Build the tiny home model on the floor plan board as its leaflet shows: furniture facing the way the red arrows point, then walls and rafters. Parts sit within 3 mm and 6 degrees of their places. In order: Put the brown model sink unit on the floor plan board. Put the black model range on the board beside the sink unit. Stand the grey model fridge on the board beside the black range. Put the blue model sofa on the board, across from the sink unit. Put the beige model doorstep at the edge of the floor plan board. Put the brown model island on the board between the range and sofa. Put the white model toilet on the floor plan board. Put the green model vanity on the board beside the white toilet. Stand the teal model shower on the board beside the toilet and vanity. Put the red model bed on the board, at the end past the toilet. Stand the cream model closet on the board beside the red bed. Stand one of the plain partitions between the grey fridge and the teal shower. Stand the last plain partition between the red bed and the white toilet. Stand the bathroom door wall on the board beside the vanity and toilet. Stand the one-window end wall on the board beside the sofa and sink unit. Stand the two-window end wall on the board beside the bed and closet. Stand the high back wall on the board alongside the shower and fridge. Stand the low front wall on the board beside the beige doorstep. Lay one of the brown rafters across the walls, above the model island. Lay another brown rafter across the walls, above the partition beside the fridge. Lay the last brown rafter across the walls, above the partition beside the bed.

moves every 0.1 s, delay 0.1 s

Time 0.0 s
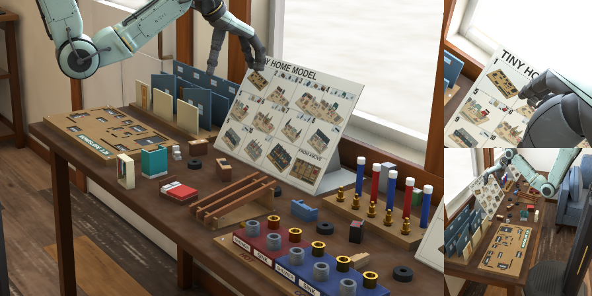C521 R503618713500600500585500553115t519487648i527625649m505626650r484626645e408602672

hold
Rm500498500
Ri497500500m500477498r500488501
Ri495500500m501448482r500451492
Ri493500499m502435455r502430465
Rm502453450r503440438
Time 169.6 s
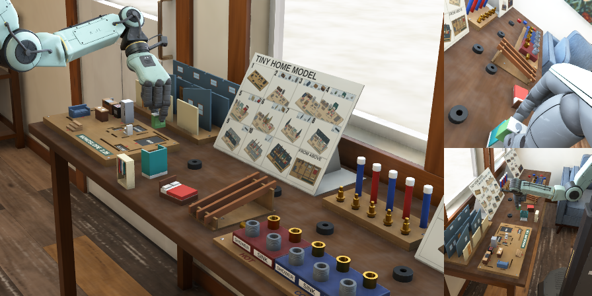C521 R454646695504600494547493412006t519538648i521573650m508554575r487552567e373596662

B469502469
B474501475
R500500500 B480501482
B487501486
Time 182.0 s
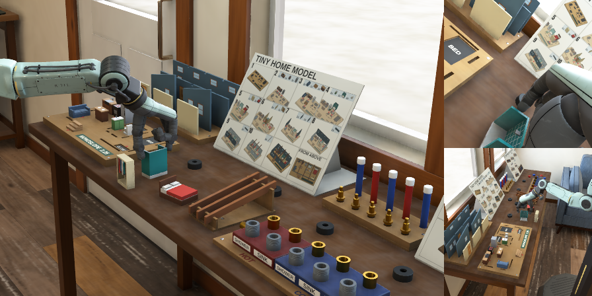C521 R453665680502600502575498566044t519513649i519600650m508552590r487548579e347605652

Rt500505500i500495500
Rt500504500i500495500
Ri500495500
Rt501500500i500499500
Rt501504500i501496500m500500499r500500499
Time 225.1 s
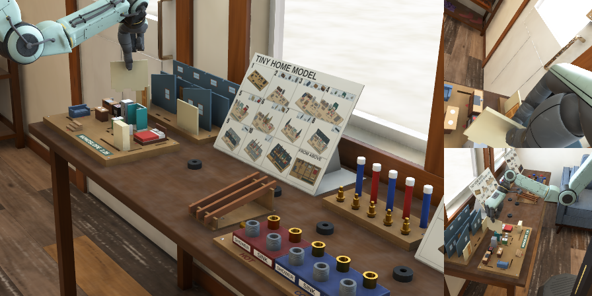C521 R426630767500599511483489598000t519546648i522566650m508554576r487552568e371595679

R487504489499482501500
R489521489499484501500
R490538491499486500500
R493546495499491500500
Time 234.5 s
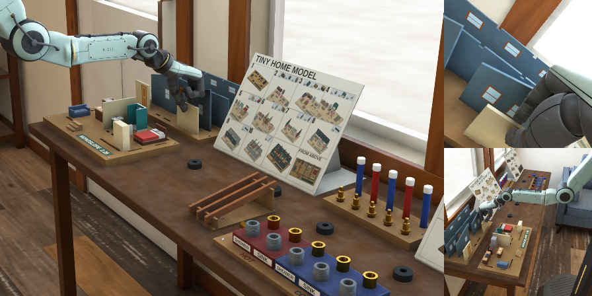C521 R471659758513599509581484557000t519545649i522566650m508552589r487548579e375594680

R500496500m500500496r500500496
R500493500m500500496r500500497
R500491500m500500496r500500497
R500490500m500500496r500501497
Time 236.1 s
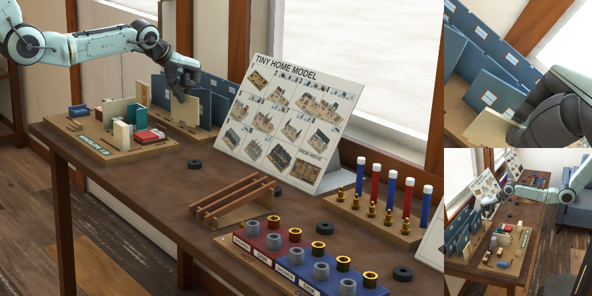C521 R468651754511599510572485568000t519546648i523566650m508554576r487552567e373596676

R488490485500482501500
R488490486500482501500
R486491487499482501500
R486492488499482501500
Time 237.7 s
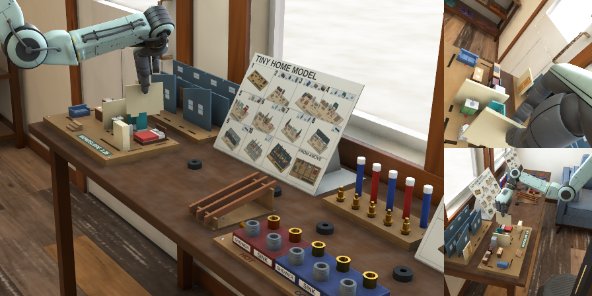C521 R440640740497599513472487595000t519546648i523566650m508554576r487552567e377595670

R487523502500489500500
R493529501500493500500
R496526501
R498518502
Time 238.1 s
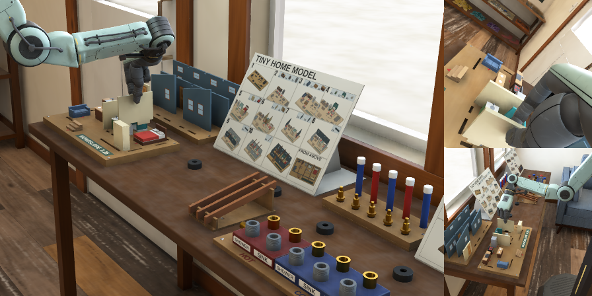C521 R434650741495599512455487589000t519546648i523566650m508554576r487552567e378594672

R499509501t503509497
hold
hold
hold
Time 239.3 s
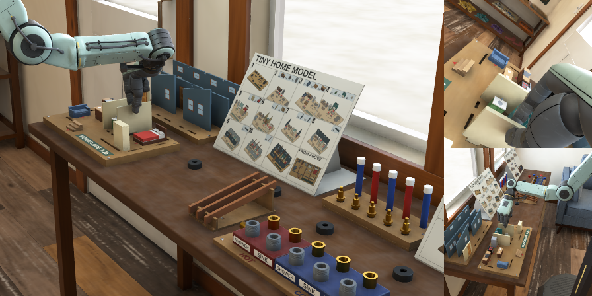C521 R433656742495599512454487588000t520546648i523566650m508554576r487552567e379594672

R500503500
hold
hold
hold
R500501500
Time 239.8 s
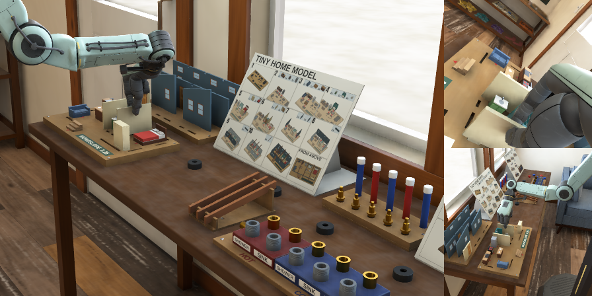C521 R433657742495599512454487588000t520546648i523566650m508554576r487552567e379594672

R500503500
R500503500
R500503500t502507498i500493498
Rt501502499i500498499
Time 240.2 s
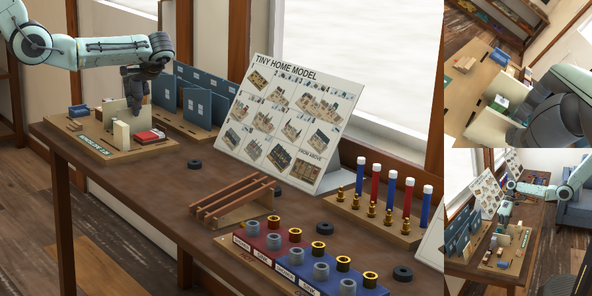C521 R433658742495599512454487588000t520546648i523566650m508554576r487552567e379594672

Rt500499500i500501500
hold
Rt500499500i500501500
Ri500501500
Rt500497500i500503500
Rt500495500i499506500m500500502r500498503
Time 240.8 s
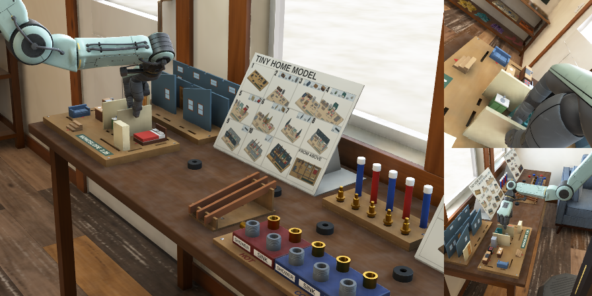C521 R433659742495599512454487588000t520544648i522567650m508554576r487552567e379594672

Rm500497505r500497507
Rm500499508r500497508
R500499500m500500505r500498508
R500492500m500500503r500499506
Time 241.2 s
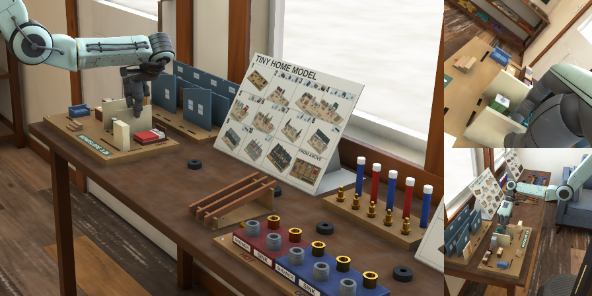C521 R433659742495599512454487588004t519539648i522573650m508552580r487550572e379594672

R500485500m500500503
R500482500
R499483499m500500503
R500490500m500500503
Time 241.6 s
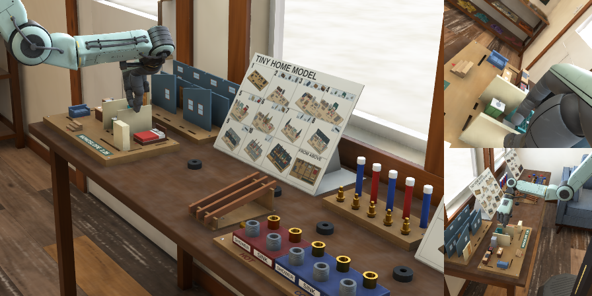C521 R433653742495599512454487588005t520539648i522574650m508552586r487548579e378594672

hold
R500500500m499501502
hold
Rt500499501i499501500
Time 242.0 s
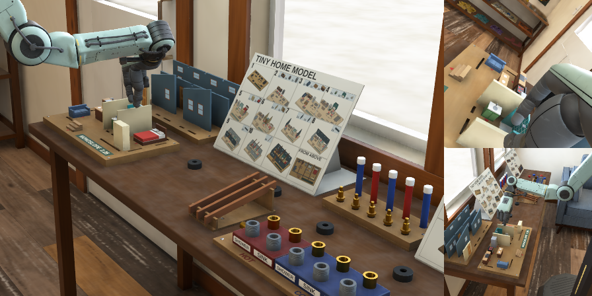C521 R433651742495599512454487588005t520539648i521574650m508552589r487548579e378594672

R500497504500502500500
R500495510500505500500t500499500
R499495517500510500500
R498496524501514500500
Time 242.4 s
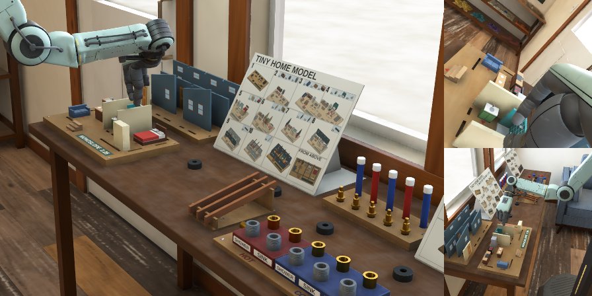C521 R433650743495599512456487589007t519538649i521574650m507553589r487548579e378594672

R498497528501516500500
R499498530500518500500
R499499531501518500500
R498499531501518499500
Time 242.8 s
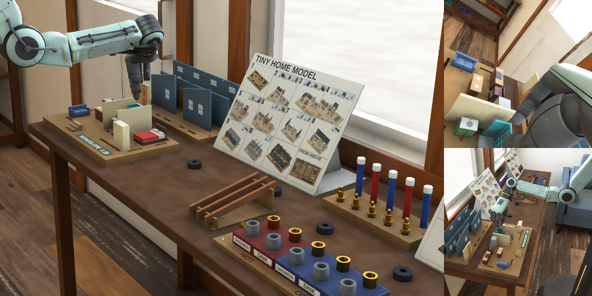C521 R433648756497599513479487597007t519537649i521574650m507553589r487548579e373596674

R498499531501519499500
R499499532501519499500
R499499532501518499500
R499499531501518499500
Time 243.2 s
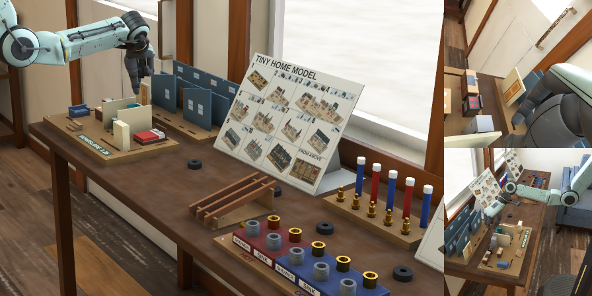C521 R432648770501599514507486599007t519537649i521574650m507553589r487548579e368597677

R499499531501519499500
R498499532501519499500
R498500532501518499500
R499500532501518499500
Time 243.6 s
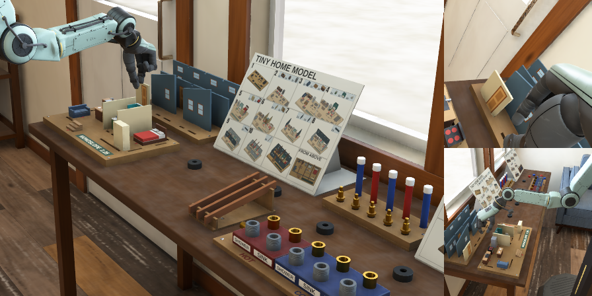C521 R432648784505599513535486593007t519537649i521574650m507553589r487548579e365596683

R499500532500518500500
R499500532500518499500
R499500532501519499500
R498501531501519499500
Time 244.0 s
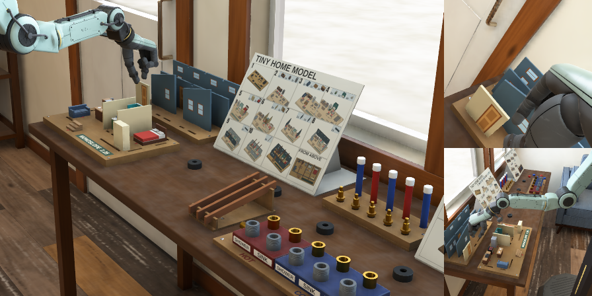C521 R432648796508599512556486582007t519537649i521574650m507553589r487548579e365592693

R498502529500517499500
R499504526500515499500
R499506519500511499500
R499508511500506499500
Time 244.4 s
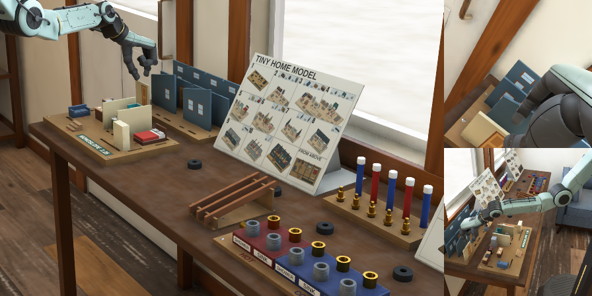C521 R432649811511599510577485562007t519537649i521574650m507553589r487548579e366583708

R500506505500503499500
hold
hold
hold
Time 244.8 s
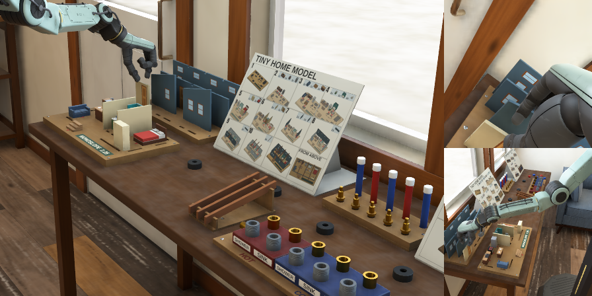C521 R432652814513599509581485557007t519537649i521574650m507553589r487548579e366579713

R500505499
R500509499
R500512500
R500512500
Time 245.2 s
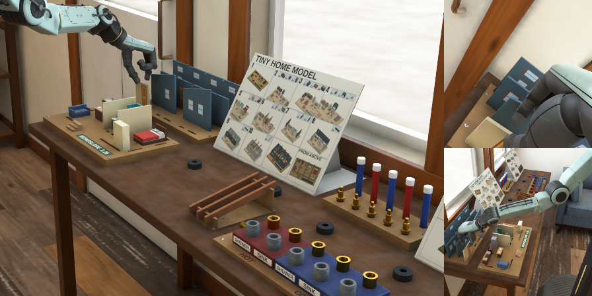C521 R432654814513599509581485557007t519537649i521574650m507553589r487548579e366579713

R500512499
R500510499
R500505500
R500501500
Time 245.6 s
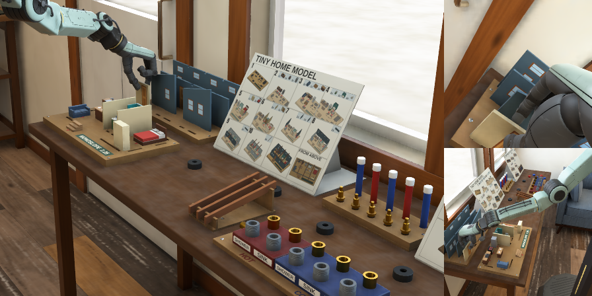C521 R432659814513599509581485557007t519537649i521574650m507553589r487548579e367577715

hold
Rt500501500i500497500
Rt500505500i501494500
hold
Rt500504500i501494500
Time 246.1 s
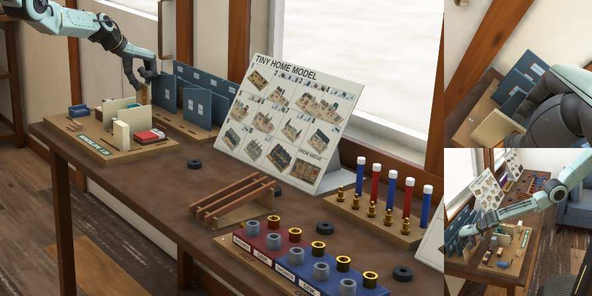C521 R432659814513599509581485557005t519539649i521572651m507553589r487548579e367576715

Rt500504500i501494500
Rt500504500i501494500
Rt500504500
Rt500502499i500496498
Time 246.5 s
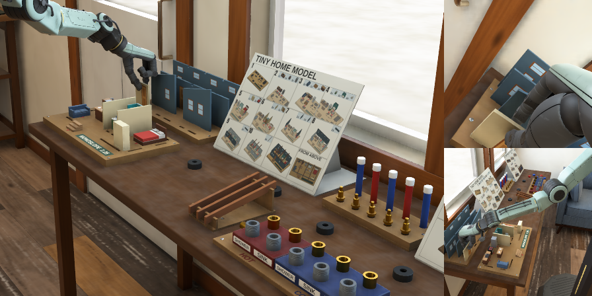C521 R432659814513599509581485557000t520543649i522566651m507553589r487548579e367576715

Rt501506498i501492497m501500498r500501498
Rt501510496i502489495m501500496r500500496
hold
R500496500t501510497m500500496r500500497
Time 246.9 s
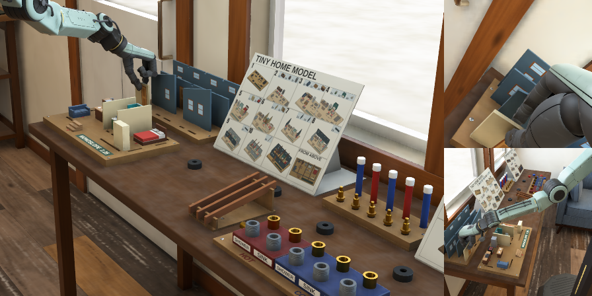C521 R432659814513599509581485557000t520544648i522564650m508553587r487549577e367576715

R500493500i501489497m500500496r500500497
R500491500m500500496r500500497
R500491500m500500496r500501497
R500492500m500500496r500501497
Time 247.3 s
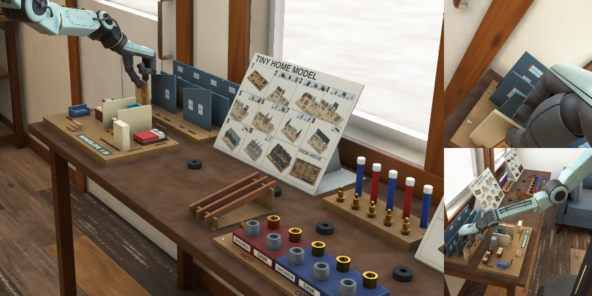C521 R432657814513599509581484557000t519544648i522564651m508553582r487548573e367578714

R500493499
R500495500i502490496m500500497r500501497
hold
Rm500501498r500501498
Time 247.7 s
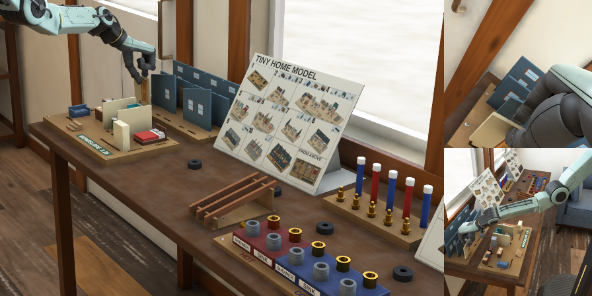C521 R432654814513599509581485557000t519544648i522563650m508553578r487550570e366579713

hold
R500499499m500501499r500501499
R499495494
R497491488
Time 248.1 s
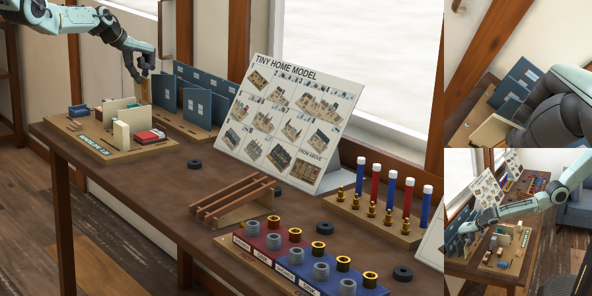C521 R432654814513599509581485557000t519544648i523564650m508554576r487551568e366579713

R495486481500501500500
R494482476500502500500
R493480472
R493480469499501501500
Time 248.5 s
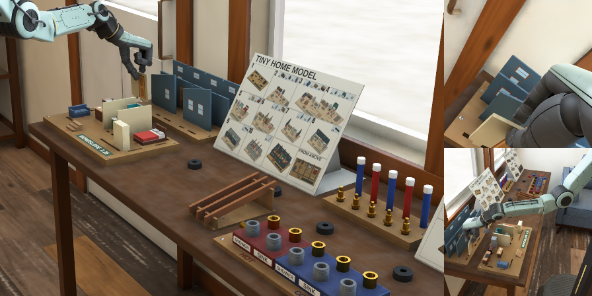C521 R430648806513599509582484556000t519544648i523564650m508554576r487551568e362587704

R492479466499502501500
R491477462t503511497i501491497
R490477458499502501500
R489479455499503501500
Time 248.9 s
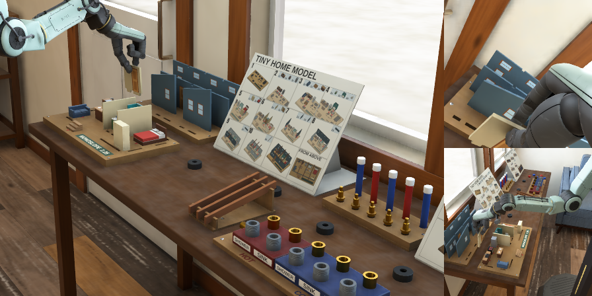C521 R426638791513599509583485554000t519544648i523564650m508554576r487551568e356596690

R489481454
R489484453498502501500
R489486453498503501500
R489490452499503501500
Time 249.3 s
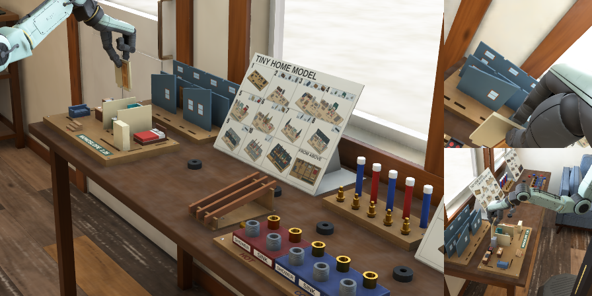C521 R421629771512599508585485551000t519545648i522564650m508554576r487551568e350602675

R488495452499503501500
R489505454
R491518459498502501500
R494533474
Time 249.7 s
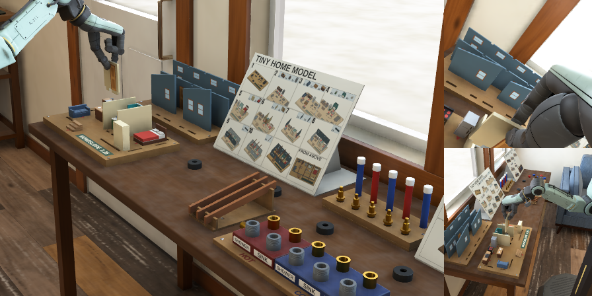C521 R416626752512599508586486548000t519545648i522564650m508554576r487551568e341605659

R497545490499501500500
R499547498
R500541500
R501531500
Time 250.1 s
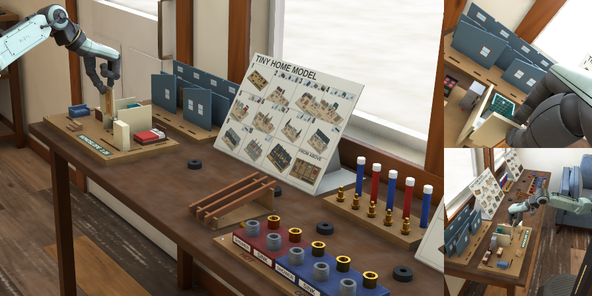C521 R413644743511599506587488547000t519545648i522564650m508554576r487551568e336606651

R501520500
R501509500
hold
hold
